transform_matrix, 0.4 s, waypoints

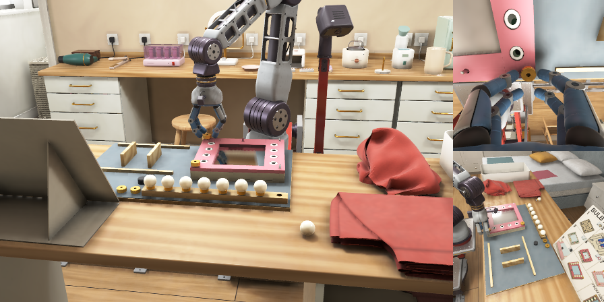R 528 -170 869, -1 0 -100, -1 -100 0, 29, tips 18 -23 146, 18 23 146, -18 18 145, -18 -17 145. Base. Camera 1786 86 1314, -92 -15 -37, -15 99 -2
matrix: 1.000 -0.008 -0.007 0.528 -0.008 -1.000 0.001 -0.170 -0.007 -0.001 -1.000 0.869; gripper: 0.029; thumb: 0.018 -0.023 0.146; index: 0.018 0.023 0.146; middle: -0.018 0.018 0.145; ring: -0.018 -0.017 0.145
base: 0.000 0.000 0.000

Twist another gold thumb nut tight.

matrix: 0.599 0.800 -0.003 0.535 0.800 -0.599 -0.004 -0.186 -0.005 0.000 -1.000 0.870; thumb: 0.018 -0.022 0.147; index: 0.018 0.022 0.147; middle: -0.018 0.022 0.146; ring: -0.018 -0.022 0.146
